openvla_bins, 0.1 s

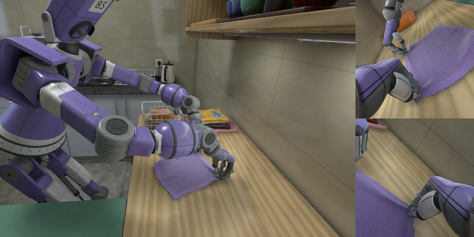R 167 219 813, -4 92 38, 91 -12 39, 0, tips 16 38 125, 21 52 126, 5 51 126, -13 47 121. L 88 145 982, -4 92 38, -40 -36 84, 0, tips 16 -39 125, 22 -53 126, 5 -52 126, -13 -47 122. Base. Camera 528, 4 -92 -38

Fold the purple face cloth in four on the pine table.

127 123 126 129 129 128 0 128 128 128 128 128 128 128 128 128 128 128 128 127 124 126 128 128 127 0 128 128 128 128 128 128 128 128 128 128 128 128 128 128 128
